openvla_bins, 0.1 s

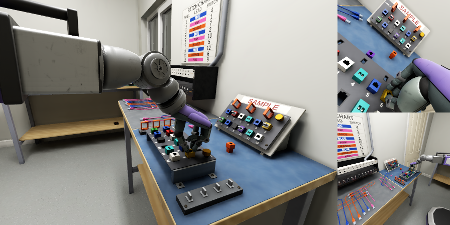R 59 93 431, 0 96 29, 92 -11 37, 6, tips 15 37 121, 24 59 122, 6 56 121, -8 32 78, -18 32 70. Base. Camera 285, 2 -96 -29

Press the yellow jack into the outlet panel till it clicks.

130 122 132 128 113 123 90 128 124 128 128 131 129 127 133 128 128 128 128 128 128 128 128 128 128
